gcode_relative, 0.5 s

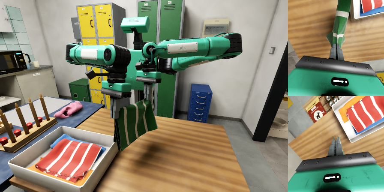R 691 114 263, 23 -2 -97, -38 -92 -7, 3. L 508 191 268, 18 0 -98, -38 -92 -7, 2. Base. Camera 1081 338 516, -89 -25 -38, -27 96 0

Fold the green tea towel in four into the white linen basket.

T1 G91 G1 X12.1 Y-59.8 Z5.0 A2.4 B-1.1 C-9.5 S0.0
T2 G91 G1 X29.5 Y-29.8 Z5.4 A2.0 B-1.7 C-9.9 S0.0
